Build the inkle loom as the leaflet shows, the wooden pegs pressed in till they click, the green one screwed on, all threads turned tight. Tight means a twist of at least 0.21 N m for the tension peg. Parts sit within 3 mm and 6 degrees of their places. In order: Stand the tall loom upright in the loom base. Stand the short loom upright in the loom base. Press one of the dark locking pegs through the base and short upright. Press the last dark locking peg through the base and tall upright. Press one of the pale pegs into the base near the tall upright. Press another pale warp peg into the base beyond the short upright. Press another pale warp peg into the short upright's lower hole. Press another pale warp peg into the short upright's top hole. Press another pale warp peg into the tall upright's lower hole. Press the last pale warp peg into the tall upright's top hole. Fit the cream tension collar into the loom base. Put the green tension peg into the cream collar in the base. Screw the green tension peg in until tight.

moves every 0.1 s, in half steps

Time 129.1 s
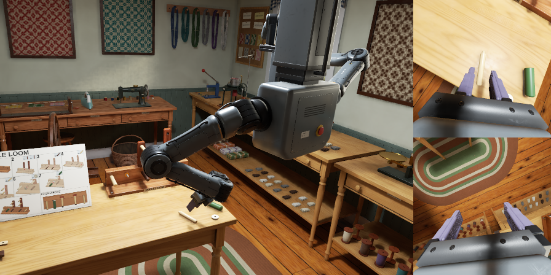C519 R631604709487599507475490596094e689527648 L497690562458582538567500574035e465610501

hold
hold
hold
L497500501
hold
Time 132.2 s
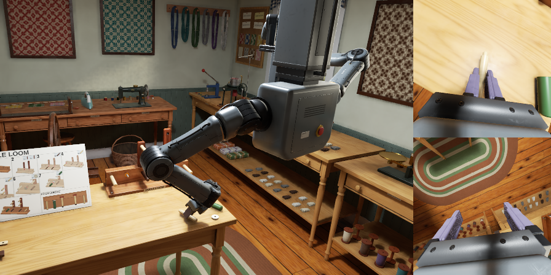C519 R631604709487599507475490596094e689527648 L492702567458582539567499574018e467609497

L489436528500504500500
L484430553500508500500
L483442559500508500500
L485458551500506500500
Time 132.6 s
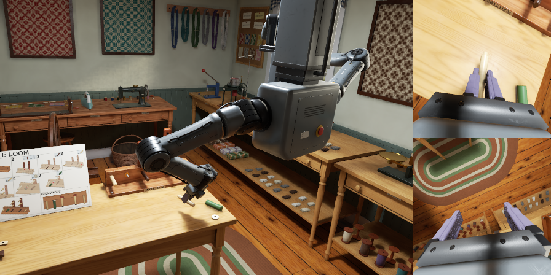C519 R631604709487599507475490596094e689527648 L489689578459582541570500571018e464601494

L486466545500506500500
L486468545500508500500
L486468545498508499500
L487468543498506499500
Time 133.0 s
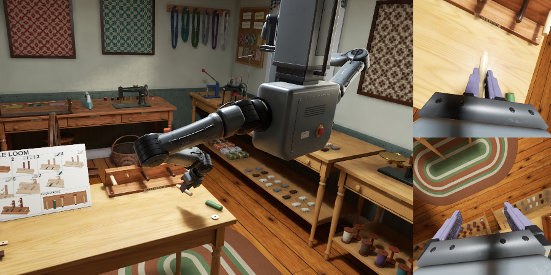C519 R631604709487599507475490596094e689527648 L485681588461582543574499568018e462598496

L483466546498506499500
L480458560498508499500e482506565
L473446572499510502500e482498577
L471440580499510502500
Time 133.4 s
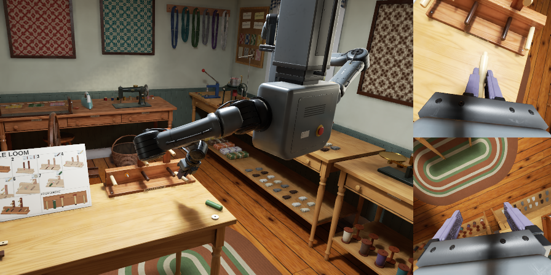C519 R631603709487599507475490596094e689527648 L481670603464581546578499563018e459599509

L474442579498510499500
L475442582498512499500
L473442581499512502500
L473440581499512502500
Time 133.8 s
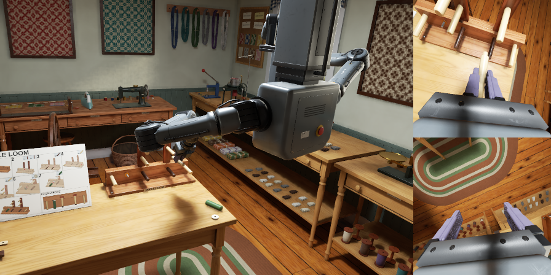C519 R631604709487599507475490596094e689527648 L475657621468582548583500556018e457597524

L475440582500510500500
L475440582500510500500
L475442582502512501500e498458556
L474446579502510501500e499452555
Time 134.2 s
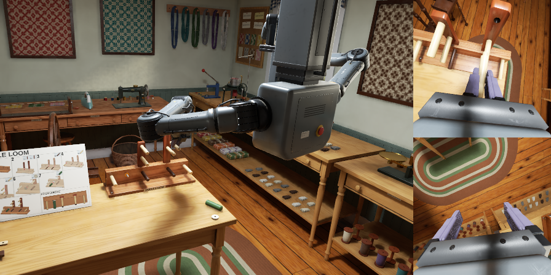C519 R631604709487599507475490596094e689527648 L469644639472582550587500549018e456590537

L472454574500508500500e502468549
L478474559500506500500e505484540
L482490540
L488496521
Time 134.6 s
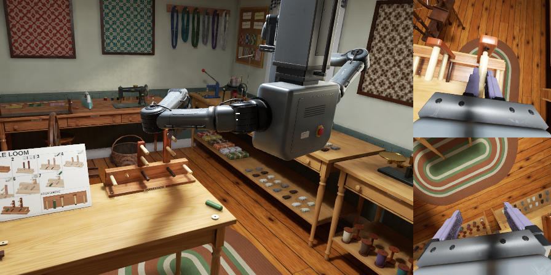C519 R631604709487599507475490596094e689527648 L464639651474582551589500546018e457585546

hold
L500500500
hold
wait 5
L499502502
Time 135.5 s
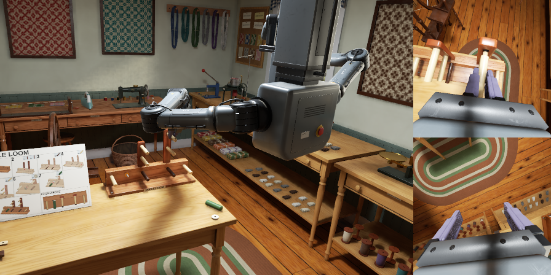C519 R631604709487599507475490596094e689527648 L464639651474582551589500546018e457585547

L500502504498498499500
L498500508
L495498513500500500500
L493496517502500501500
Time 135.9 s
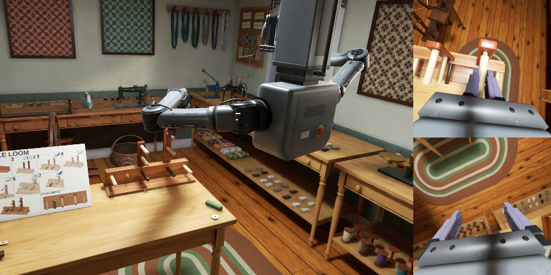C519 R631604709487599507475490596094e689527648 L464639653474582551589500546018e458585548

L489496519503500502500
L489496519503500502500
L489494519503500502500
L488492521
